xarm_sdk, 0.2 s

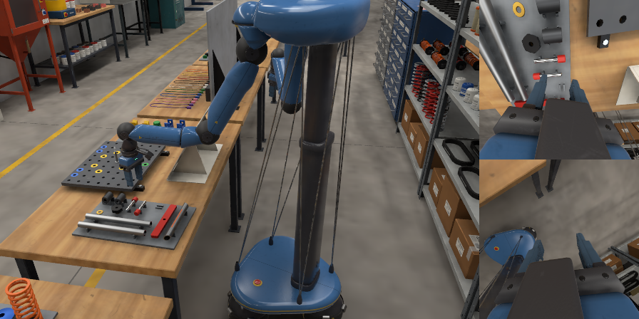R 302 -493 265, 16 -20 -97, -2 -98 20, 67. L 509 455 139, 0 0 -100, 0 -100 0, 47. Base. Camera -590 1510 1028, 43 -76 -48, -88 -48 -2
right.set_servo_cartesian([301.8, -493.0, 265.0, 168.5, -9.1, 0.9])
right.set_gripper_position(606)
left.set_servo_cartesian([509.5, 454.7, 139.3, 180.0, 0.1, 0.0])
left.set_gripper_position(422)
base.move(0.0, 0.0, 0.0)

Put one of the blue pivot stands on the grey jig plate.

right.set_servo_cartesian([301.9, -492.6, 265.0, 168.5, -9.1, 0.9])
left.set_servo_cartesian([509.9, 455.0, 138.9, 180.0, 0.0, 0.0])
base.move(8.0, 17.1, -5.7)
